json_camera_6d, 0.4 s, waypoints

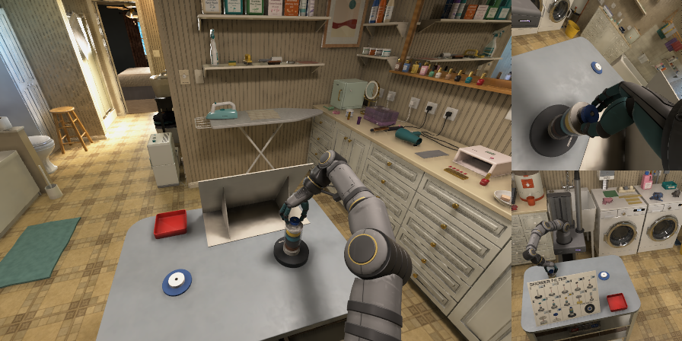R 125 158 739, 0 86 52, -98 11 -17, 34, tips 13 15 105, 18 63 106, 3 62 105. Base. Camera 1537, 0 -86 -51
{"arm": {"position": [0.125, 0.158, 0.739], "rotation": [0.198, 0.505, -0.840, -0.980, 0.105, -0.167], "gripper": 0.034, "thumb": [0.013, 0.015, 0.105], "index": [0.018, 0.063, 0.106], "middle": [0.003, 0.062, 0.105]}, "base": [0.000, 0.000, 0.000]}

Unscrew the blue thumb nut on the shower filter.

{"arm": {"position": [0.126, 0.158, 0.738], "rotation": [-0.711, 0.359, -0.605, -0.704, -0.364, 0.610], "gripper": 0.035, "thumb": [0.013, 0.016, 0.105], "index": [0.018, 0.063, 0.106], "middle": [0.003, 0.062, 0.105]}, "base": [0.000, 0.000, 0.000]}
